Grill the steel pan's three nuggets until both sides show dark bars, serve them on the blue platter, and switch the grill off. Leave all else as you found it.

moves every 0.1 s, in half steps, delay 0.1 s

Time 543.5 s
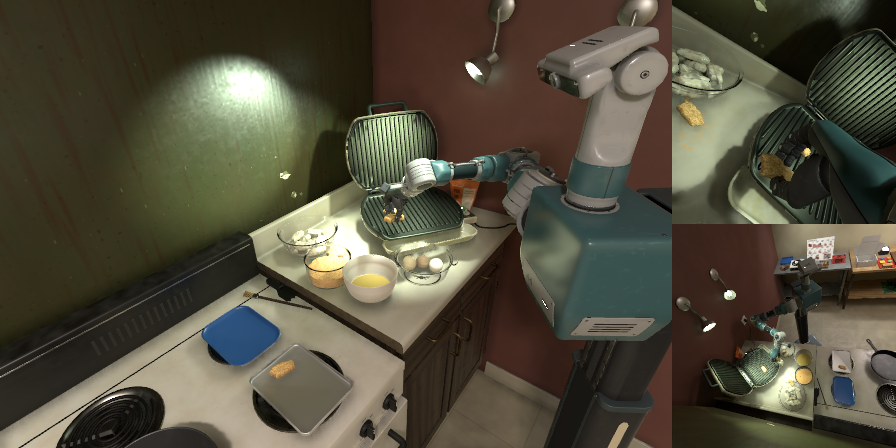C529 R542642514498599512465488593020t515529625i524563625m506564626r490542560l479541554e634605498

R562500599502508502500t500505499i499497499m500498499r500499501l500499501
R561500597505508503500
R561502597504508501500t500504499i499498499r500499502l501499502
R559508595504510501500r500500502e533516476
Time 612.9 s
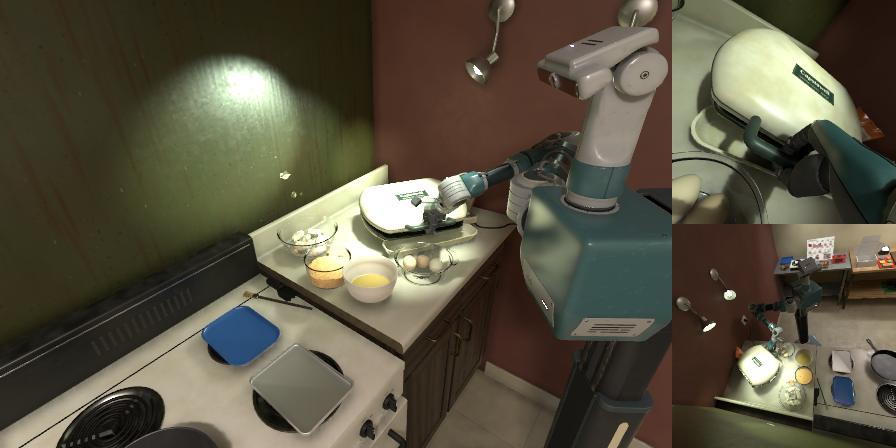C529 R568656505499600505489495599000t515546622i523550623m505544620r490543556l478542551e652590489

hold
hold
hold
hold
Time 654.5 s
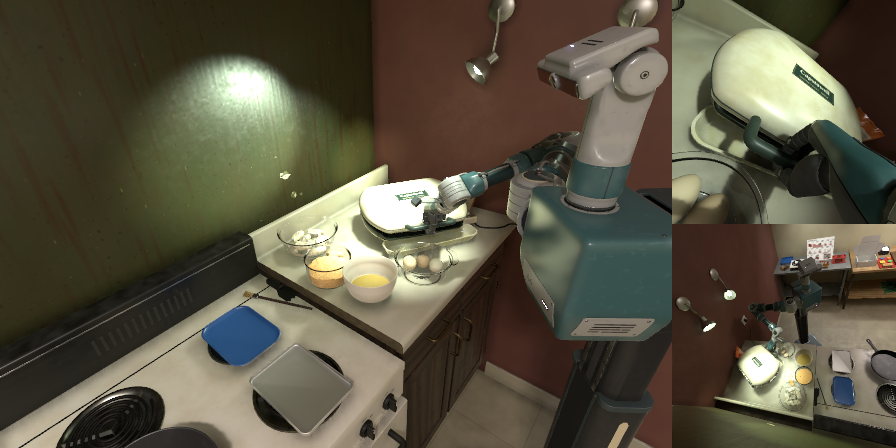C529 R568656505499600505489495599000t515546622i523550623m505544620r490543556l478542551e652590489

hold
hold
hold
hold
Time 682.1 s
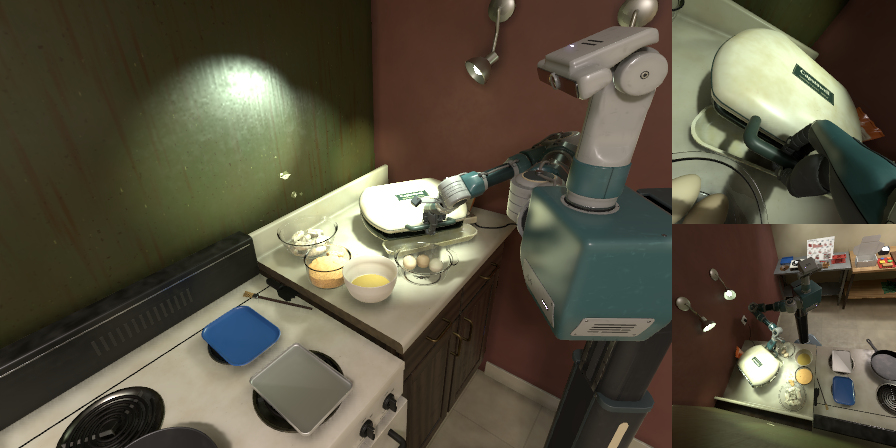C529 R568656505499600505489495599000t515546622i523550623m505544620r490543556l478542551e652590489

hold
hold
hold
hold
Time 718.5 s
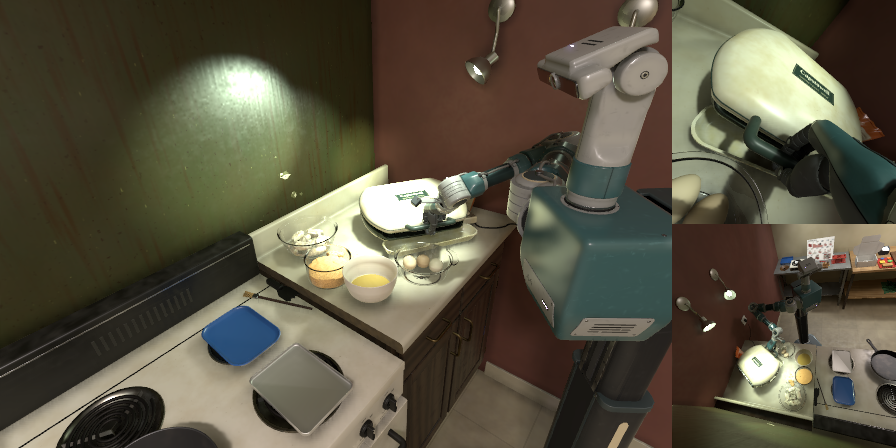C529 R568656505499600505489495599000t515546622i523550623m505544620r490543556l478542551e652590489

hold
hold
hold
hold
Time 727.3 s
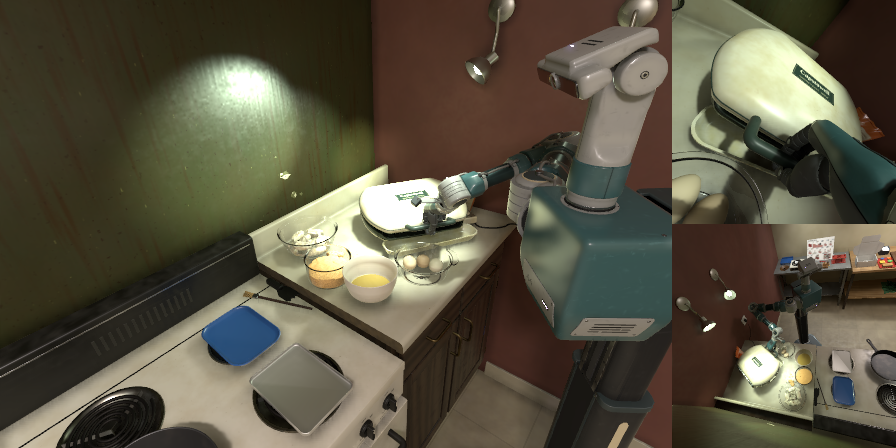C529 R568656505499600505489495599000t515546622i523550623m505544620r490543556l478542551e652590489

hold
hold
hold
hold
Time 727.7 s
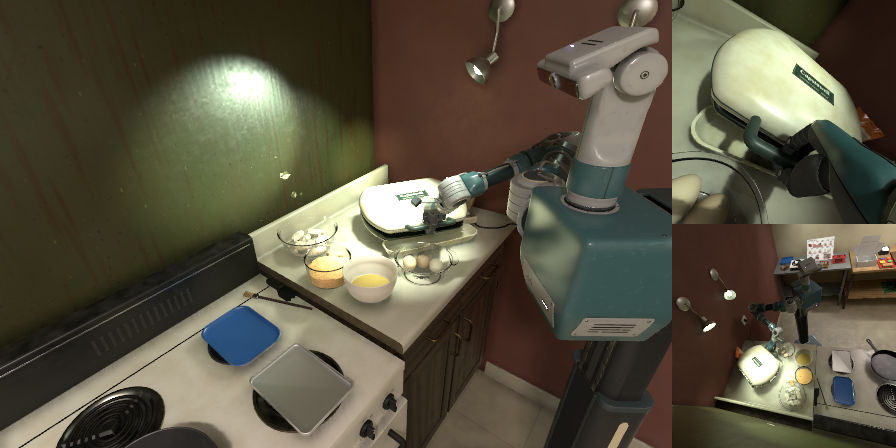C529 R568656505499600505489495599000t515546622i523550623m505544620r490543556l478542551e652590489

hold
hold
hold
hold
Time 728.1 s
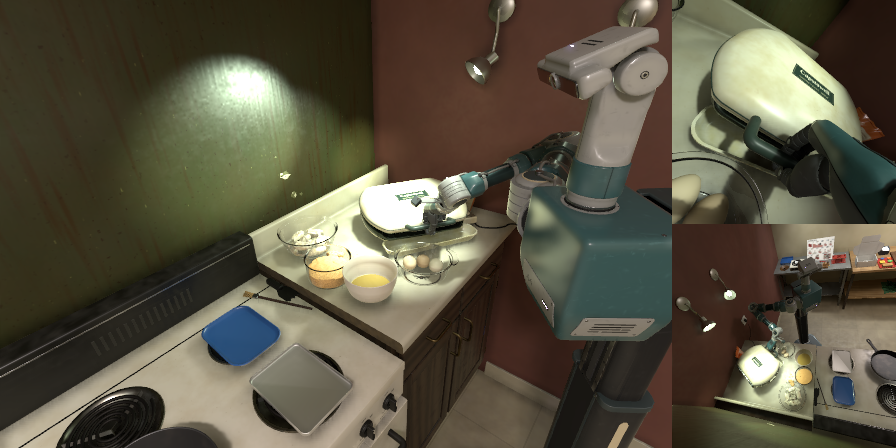C529 R568656505499600505489495599000t515546622i523550623m505544620r490543556l478542551e652590489

hold
hold
hold
hold
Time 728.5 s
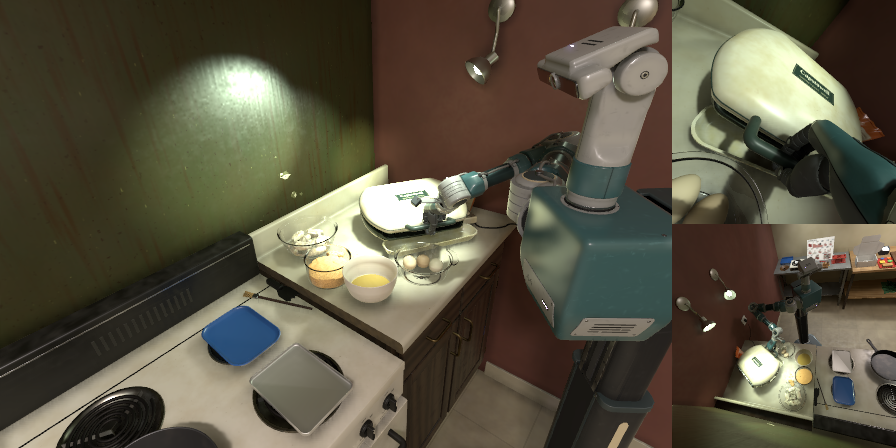C529 R568656505499600505489495599000t515546622i523550623m505544620r490543556l478542551e652590489

hold
hold
hold
hold
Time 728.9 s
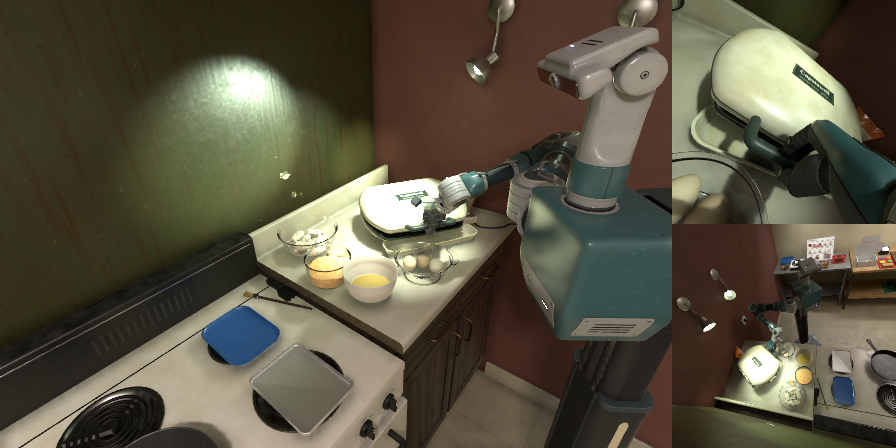C529 R568656505499600505489495599000t515546622i523550623m505544620r490543556l478542551e652590489

hold
hold
hold
hold
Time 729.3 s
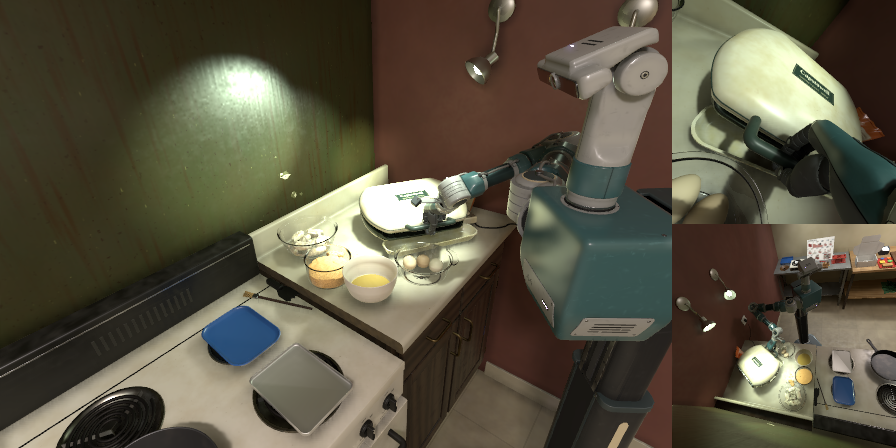C529 R568656505499600505489495599000t515546622i523550623m505544620r490543556l478542551e652590489

hold
hold
hold
hold
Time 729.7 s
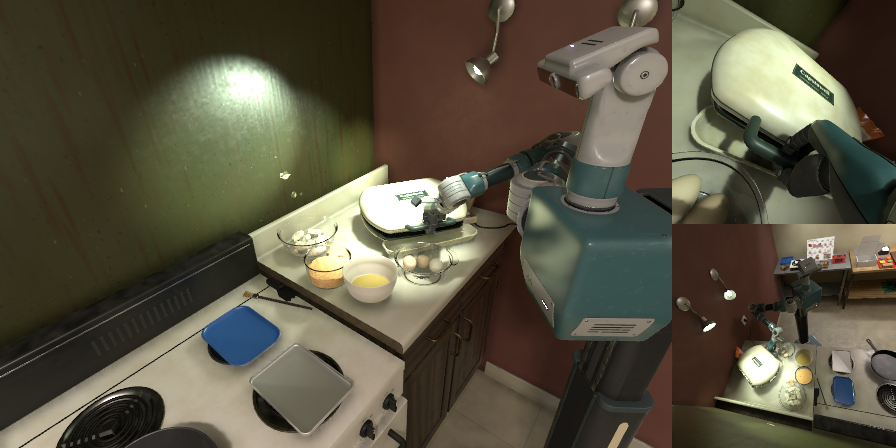C529 R568656505499600505489495599000t515546622i523550623m505544620r490543556l478542551e652590489

hold
hold
hold
hold
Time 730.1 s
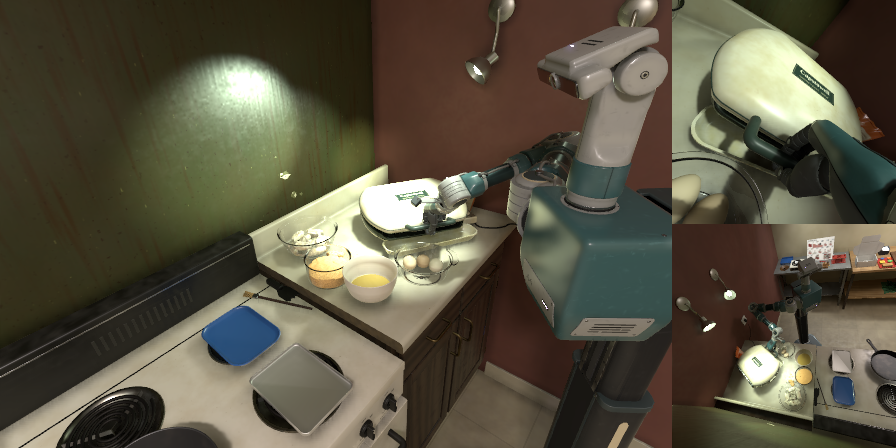C529 R568656505499600505489495599000t515546622i523550623m505544620r490543556l478542551e652590489

hold
hold
hold
hold
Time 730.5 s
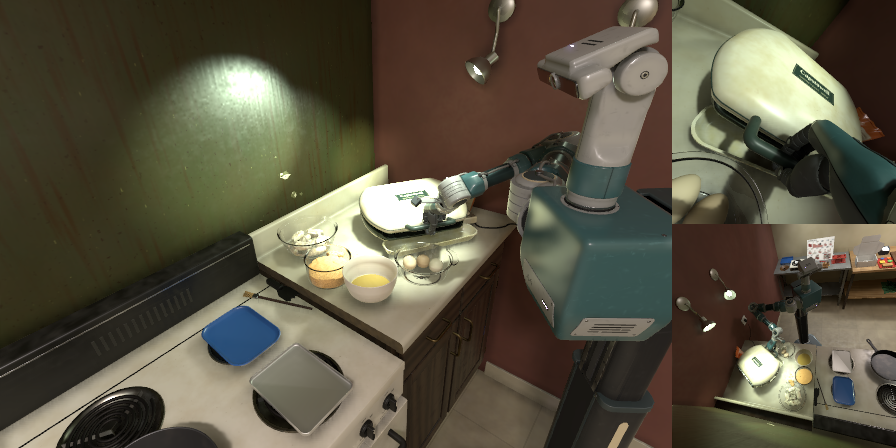C529 R568656505499600505489495599000t515546622i523550623m505544620r490543556l478542551e652590489

hold
hold
hold
hold
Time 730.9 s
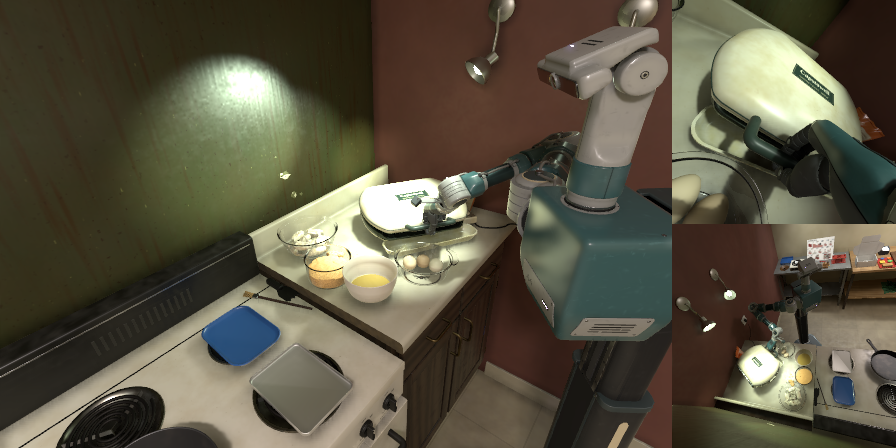C529 R568656505499600505489495599000t515546622i523550623m505544620r490543556l478542551e652590489

hold
hold
hold
hold
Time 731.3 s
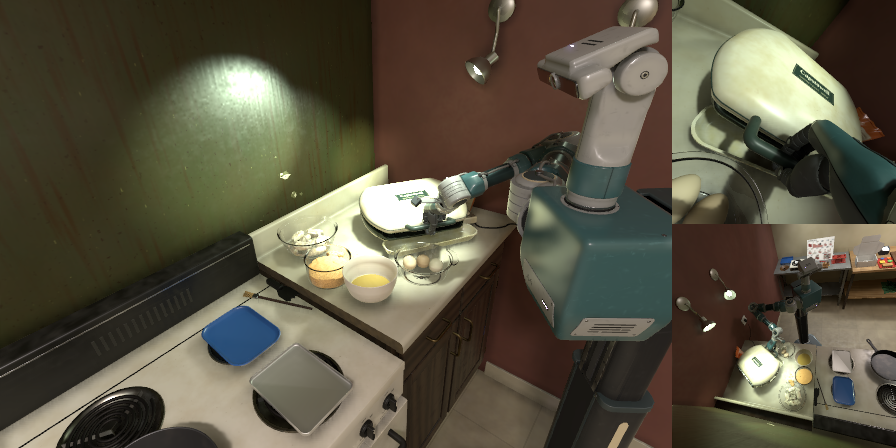C529 R568656505499600505489495599000t515546622i523550623m505544620r490543556l478542551e652590489

hold
hold
hold
hold
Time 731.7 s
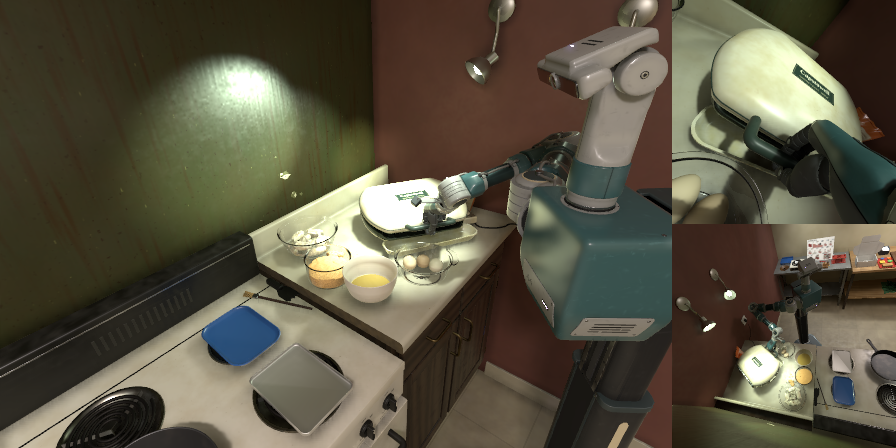C529 R568656505499600505489495599000t515546622i523550623m505544620r490543556l478542551e652590489

hold
hold
hold
hold
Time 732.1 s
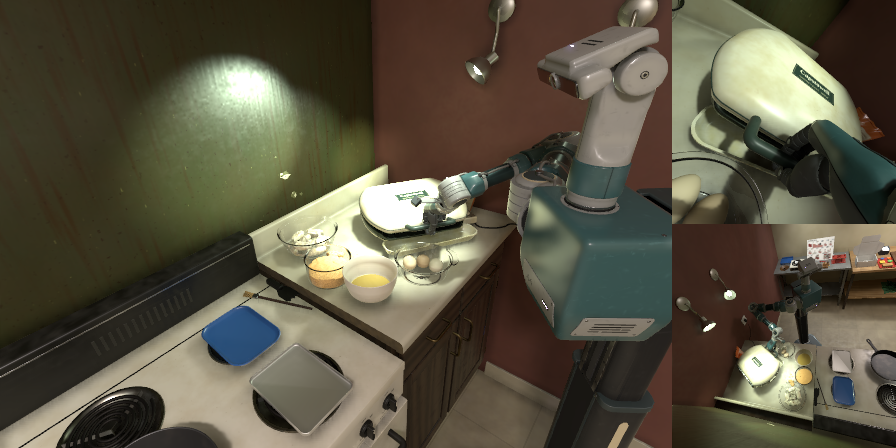C529 R568656505499600505489495599000t515546622i523550623m505544620r490543556l478542551e652590489

hold
hold
hold
hold
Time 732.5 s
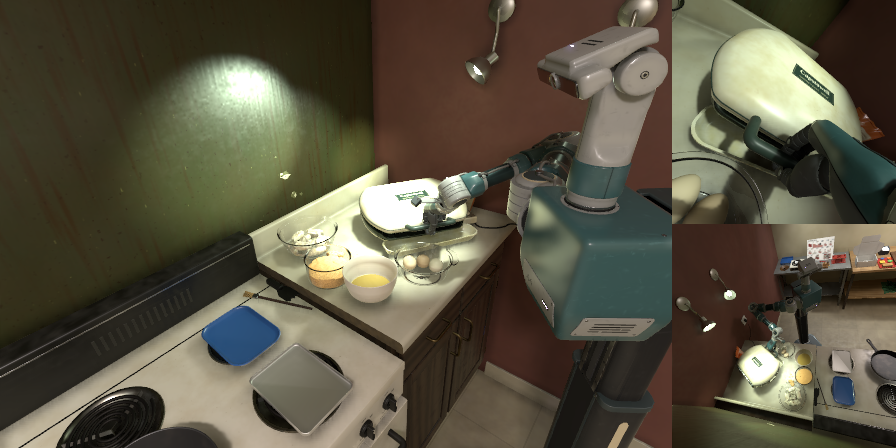C529 R568656505499600505489495599000t515546622i523550623m505544620r490543556l478542551e652590489

hold
hold
hold
hold
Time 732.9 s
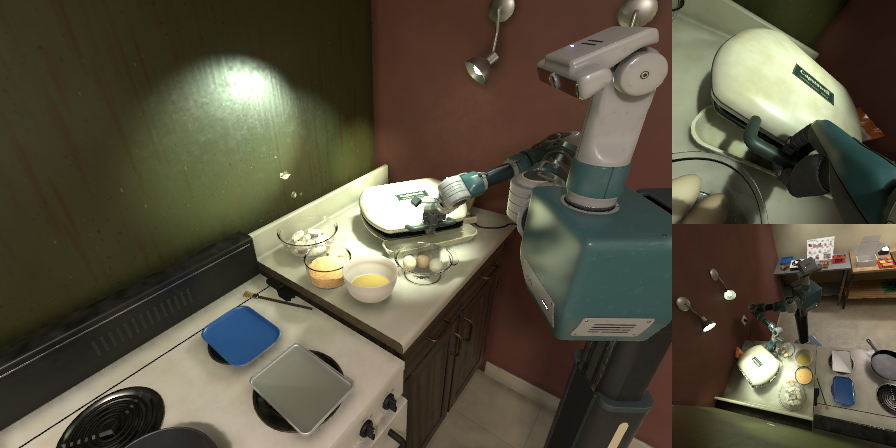C529 R568656505499600505489495599000t515546622i523550623m505544620r490543556l478542551e652590489

hold
hold
hold
hold
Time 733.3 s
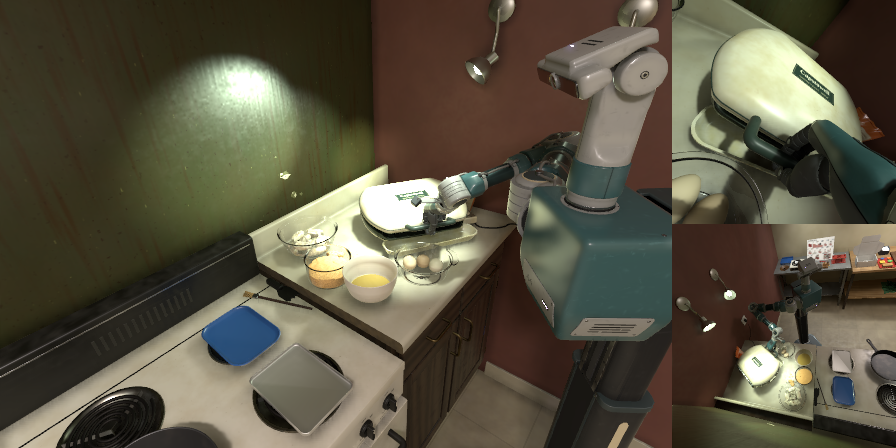C529 R568656505499600505489495599000t515546622i523550623m505544620r490543556l478542551e652590489

hold
hold
hold
hold
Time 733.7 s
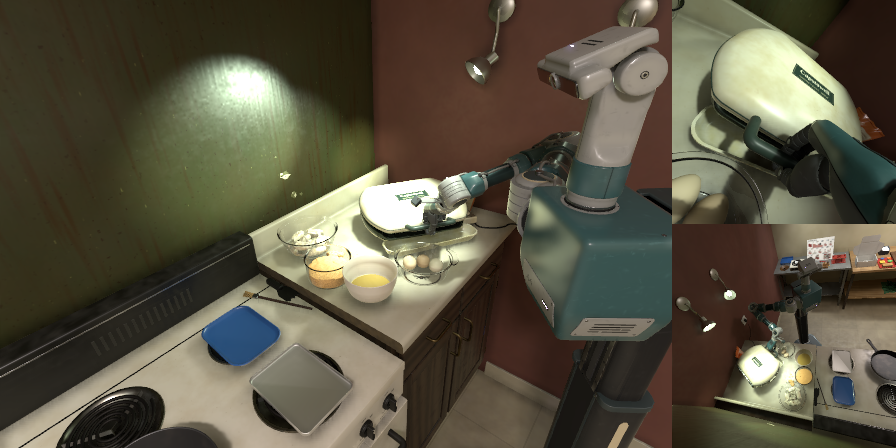C529 R568656505499600505489495599000t515546622i523550623m505544620r490543556l478542551e652590489

hold
hold
hold
hold
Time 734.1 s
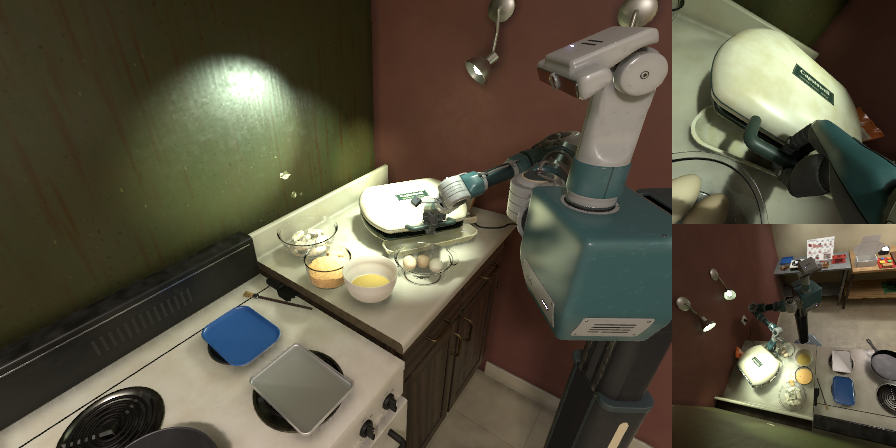C529 R568656505499600505489495599000t515546622i523550623m505544620r490543556l478542551e652590489

hold
hold
hold
hold
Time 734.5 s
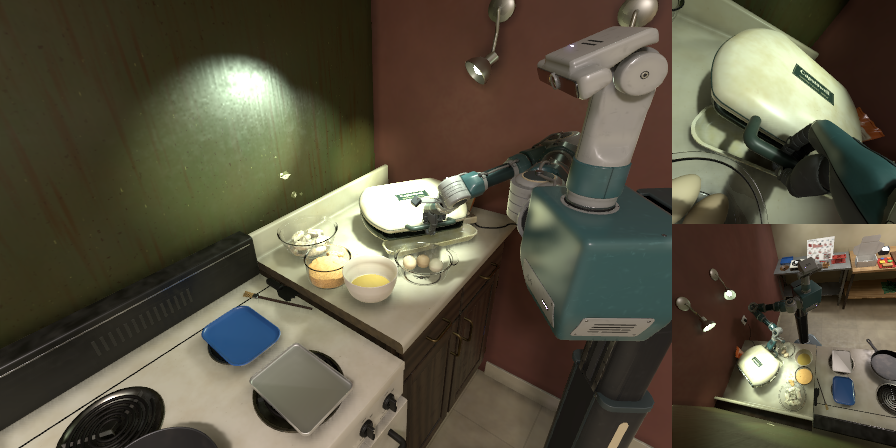C529 R568656505499600505489495599000t515546622i523550623m505544620r490543556l478542551e652590489

hold
hold
hold
hold
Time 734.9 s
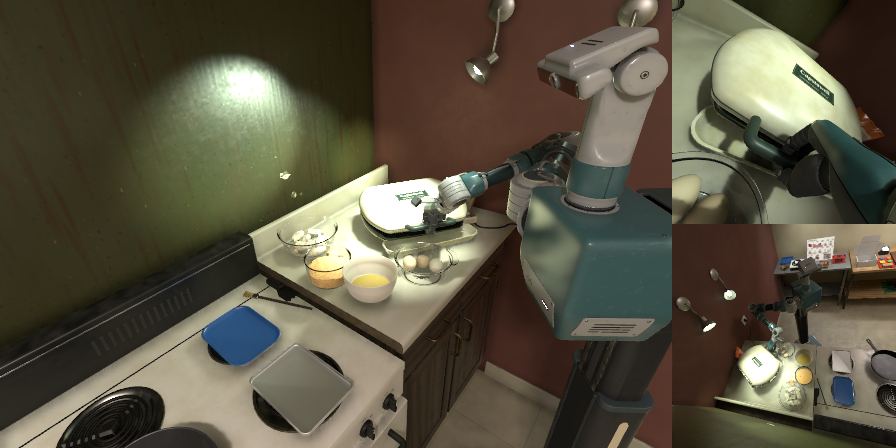C529 R568656505499600505489495599000t515546622i523550623m505544620r490543556l478542551e652590489

hold
hold
hold
hold
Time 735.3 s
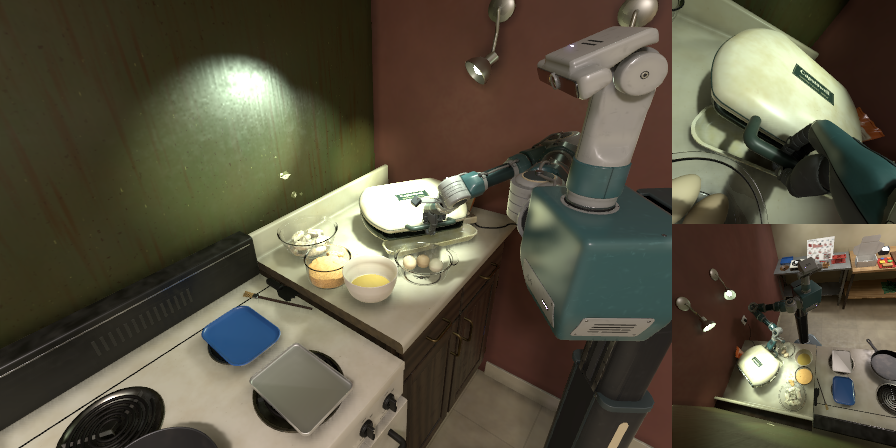C529 R568656505499600505489495599000t515546622i523550623m505544620r490543556l478542551e652590489

hold
hold
hold
hold
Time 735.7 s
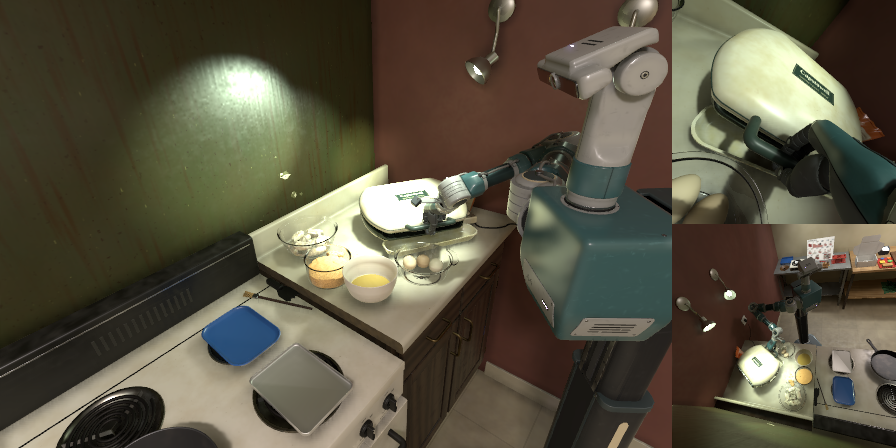C529 R568656505499600505489495599000t515546622i523550623m505544620r490543556l478542551e652590489

hold
hold
hold
hold
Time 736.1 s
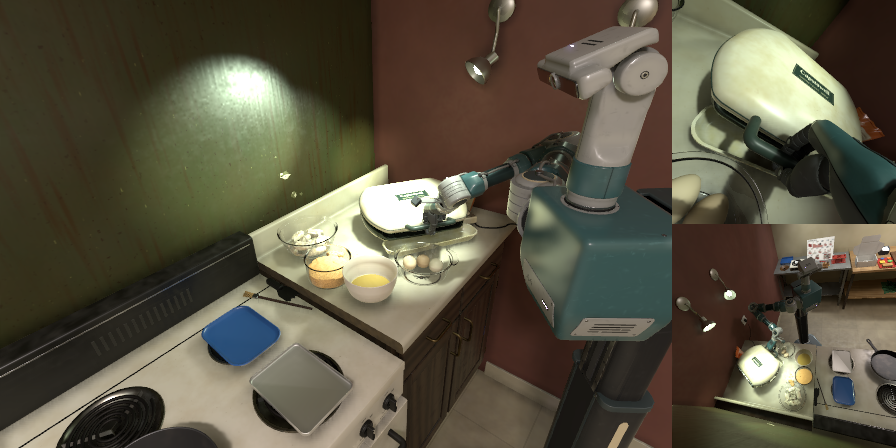C529 R568656505499600505489495599000t515546622i523550623m505544620r490543556l478542551e652590489

hold
hold
hold
hold
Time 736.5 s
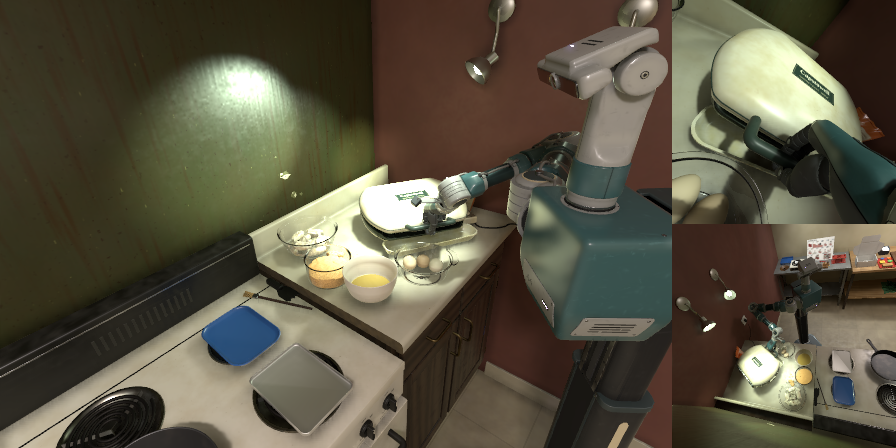C529 R568656505499600505489495599000t515546622i523550623m505544620r490543556l478542551e652590489

hold
hold
hold
hold
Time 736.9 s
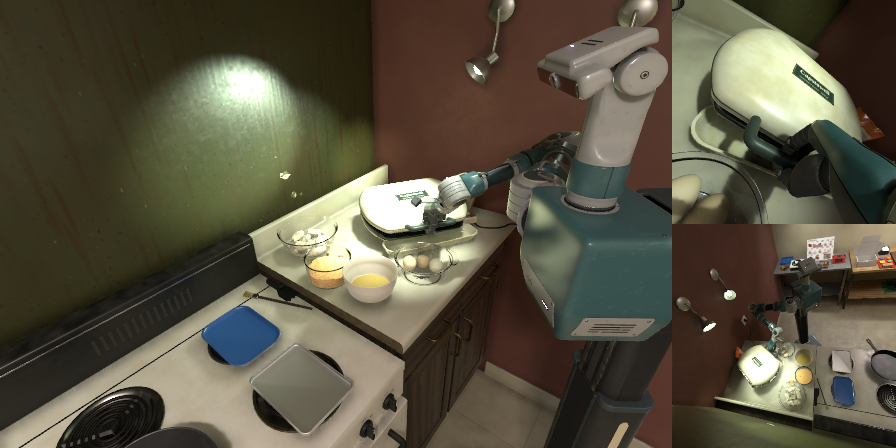C529 R568656505499600505489495599000t515546622i523550623m505544620r490543556l478542551e652590489

hold
hold
hold
hold
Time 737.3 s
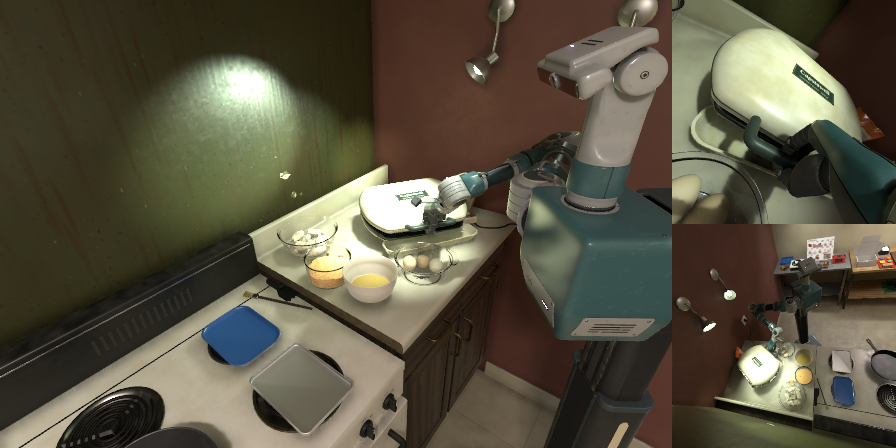C529 R568656505499600505489495599000t515546622i523550623m505544620r490543556l478542551e652590489

hold
hold
hold
hold
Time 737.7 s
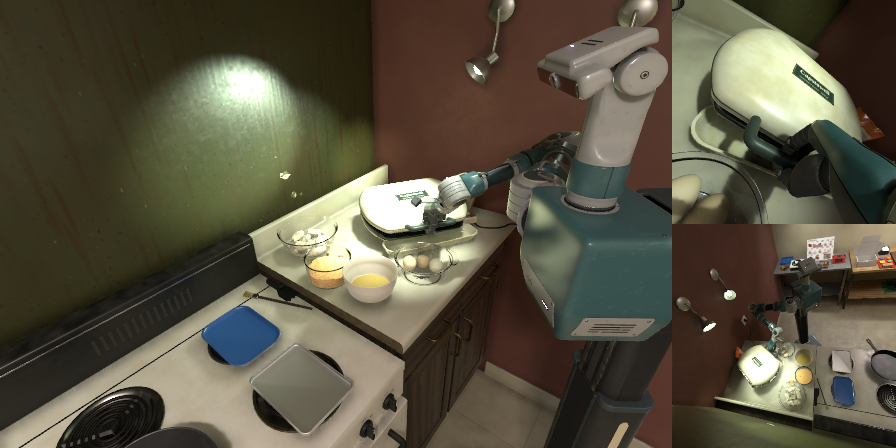C529 R568656505499600505489495599000t515546622i523550623m505544620r490543556l478542551e652590489

hold
hold
hold
hold
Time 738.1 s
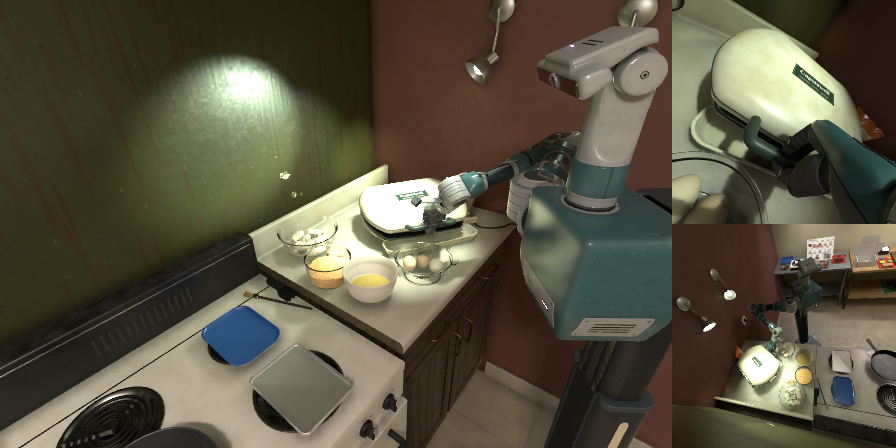C529 R568656505499600505489495599000t515546622i523550623m505544620r490543556l478542551e652590489

hold
hold
hold
hold
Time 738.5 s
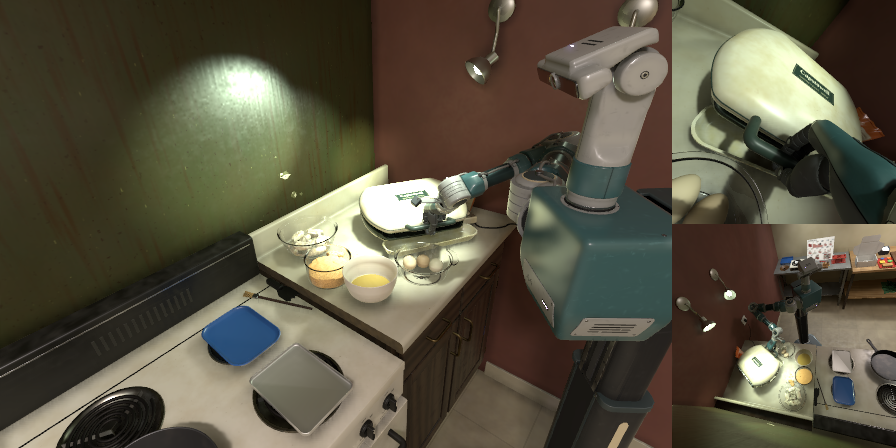C529 R568656505499600505489495599000t515546622i523550623m505544620r490543556l478542551e652590489

hold
hold
hold
hold
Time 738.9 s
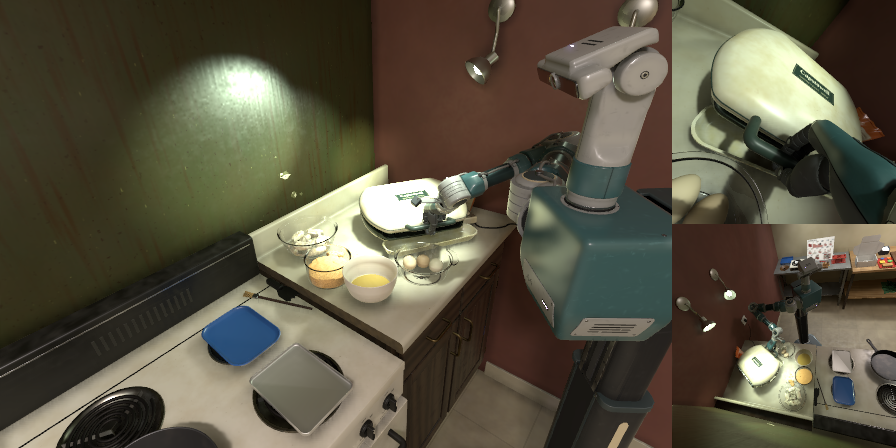C529 R568656505499600505489495599000t515546622i523550623m505544620r490543556l478542551e652590489

hold
hold
hold
hold
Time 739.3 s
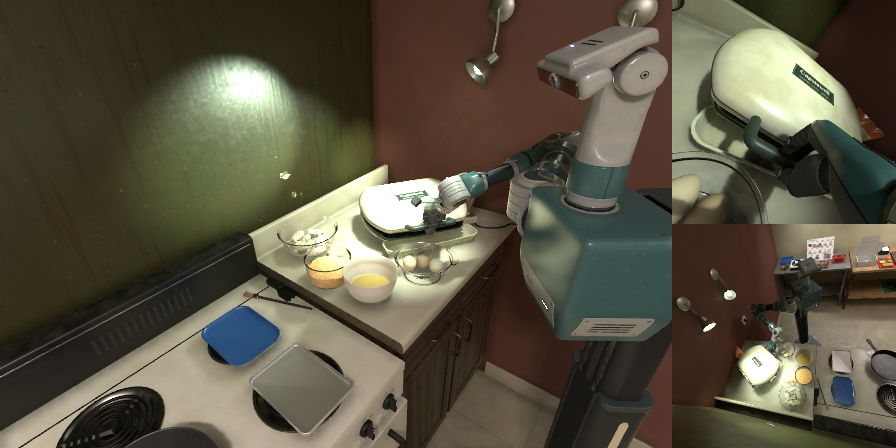C529 R568656505499600505489495599000t515546622i523550623m505544620r490543556l478542551e652590489

hold
hold
hold
hold
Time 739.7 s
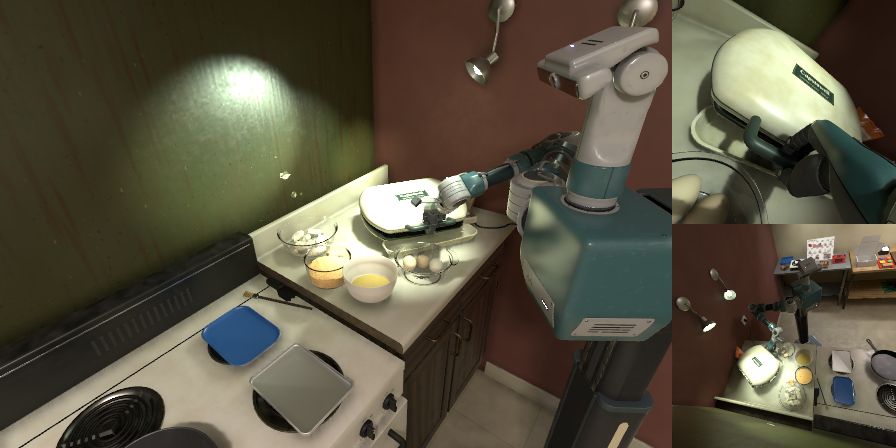C529 R568656505499600505489495599000t515546622i523550623m505544620r490543556l478542551e652590489

hold
hold
hold
hold
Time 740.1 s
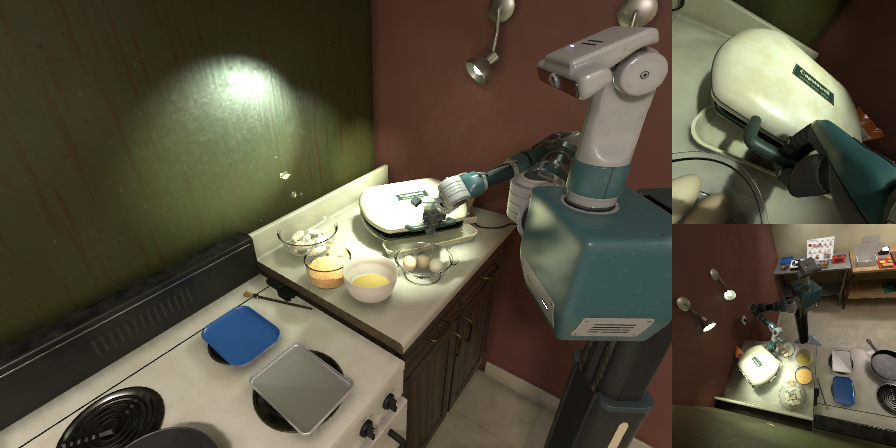C529 R568656505499600505489495599000t515546622i523550623m505544620r490543556l478542551e652590489

hold
hold
hold
hold
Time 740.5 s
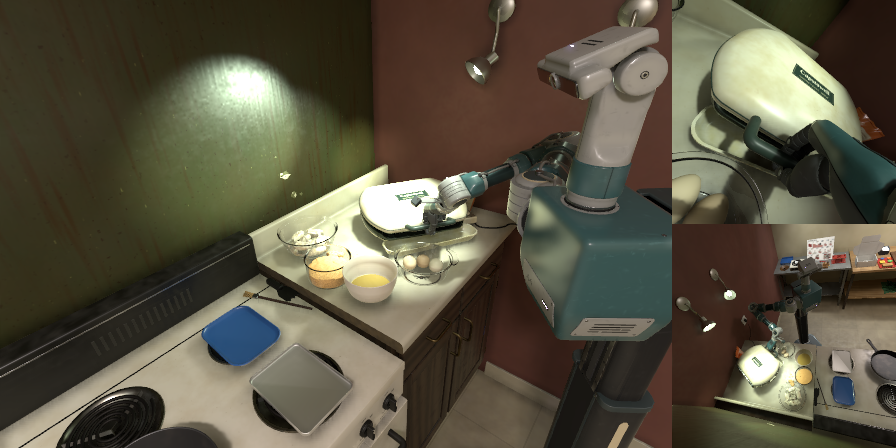C529 R568656505499600505489495599000t515546622i523550623m505544620r490543556l478542551e652590489

hold
hold
hold
hold
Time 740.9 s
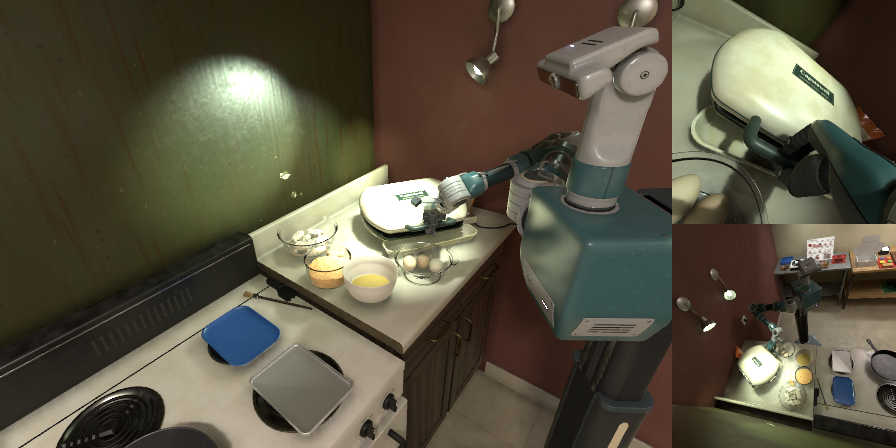C529 R568656505499600505489495599000t515546622i523550623m505544620r490543556l478542551e652590489

hold
hold
hold
hold
